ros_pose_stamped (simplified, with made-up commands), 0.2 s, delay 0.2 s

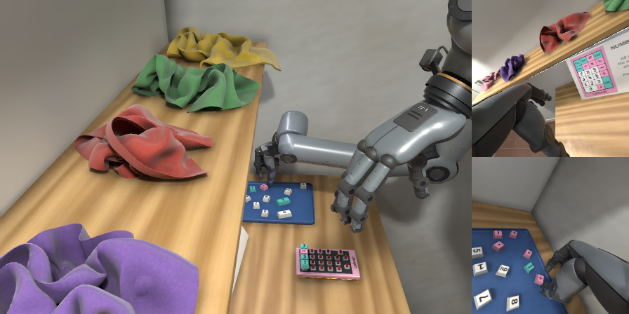R 396 -654 47, 0 0 -100, 16 -99 0, 11, tips 17 27 124, 25 65 125, 6 44 75, -13 40 67. L 500 0 394, 0 0 -100, -100 0 0, 96, tips 17 13 122, 29 -106 123, 6 -107 125, -18 -107 121. Camera 825 399 715, -27 -84 -47, -95 32 -3
right_pose: {position: {x: 0.3957, y: -0.6543, z: 0.0472}, orientation: {x: -0.997, y: -0.080, z: -0.001, w: 0.001}}
right_gripper: {position: 0.0105}
right_thumb: {thumb_x: 0.0172, thumb_y: 0.0274, thumb_z: 0.1240}
right_index: {index_x: 0.0251, index_y: 0.0650, index_z: 0.1253}
right_middle: {middle_x: 0.0056, middle_y: 0.0438, middle_z: 0.0746}
right_ring: {ring_x: -0.0131, ring_y: 0.0402, ring_z: 0.0666}
left_pose: {position: {x: 0.5001, y: -0.0002, z: 0.3937}, orientation: {x: -0.707, y: 0.707, z: 0.000, w: 0.000}}
left_gripper: {position: 0.0960}
left_thumb: {thumb_x: 0.0168, thumb_y: 0.0126, thumb_z: 0.1220}
left_index: {index_x: 0.0291, index_y: -0.1060, index_z: 0.1235}
left_middle: {middle_x: 0.0056, middle_y: -0.1069, middle_z: 0.1246}
left_ring: {ring_x: -0.0180, ring_y: -0.1070, ring_z: 0.1210}

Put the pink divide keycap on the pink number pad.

right_pose: {position: {x: 0.3932, y: -0.6556, z: 0.0448}, orientation: {x: -0.997, y: -0.076, z: 0.001, w: -0.002}}
right_gripper: {position: 0.0107}
right_thumb: {thumb_x: 0.0173, thumb_y: 0.0276, thumb_z: 0.1239}
right_index: {index_x: 0.0247, index_y: 0.0643, index_z: 0.1253}
right_middle: {middle_x: 0.0056, middle_y: 0.0439, middle_z: 0.0747}
right_ring: {ring_x: -0.0131, ring_y: 0.0402, ring_z: 0.0667}
left_pose: {position: {x: 0.5001, y: 0.0001, z: 0.3933}, orientation: {x: -0.708, y: 0.707, z: 0.000, w: 0.000}}
